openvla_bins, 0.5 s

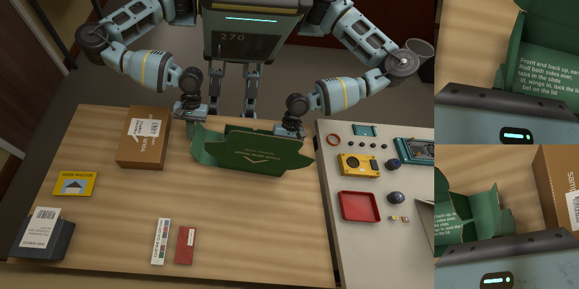R -100 -36 830, -9 80 59, -99 -12 1, 0. L 252 43 877, -12 87 47, -99 -16 3, 9. Base. Camera 805, 5 -47 -88

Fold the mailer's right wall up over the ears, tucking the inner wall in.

187 120 103 113 126 129 1 128 128 128 128 128 128 9 128 128 128
